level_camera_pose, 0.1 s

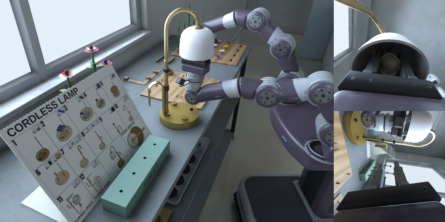R 90 404 1141, -42 6 -91, 26 -95 -18, 27. L 105 296 910, -1 -100 0, 84 -1 -54, 44. Base. Camera 1421, 0 55 84, 100 0 0
R522601535458506409526405482027 L526574478499400500584499446044 B500500500

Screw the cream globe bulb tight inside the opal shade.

L526574478499400500585499447062
